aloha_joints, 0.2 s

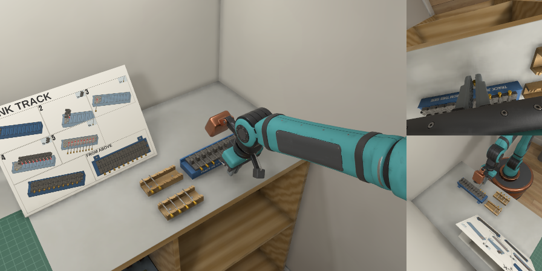R joints -17 -7 119 0 48 -1, 613 165 37, 32 10 -94, -30 95 0, 7. Camera -109 496 824, 73 -24 -64, -32 -95 0
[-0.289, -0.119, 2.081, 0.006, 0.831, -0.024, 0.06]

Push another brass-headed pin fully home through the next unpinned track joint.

[-0.290, -0.093, 2.056, 0.005, 0.830, -0.023, 0.00]
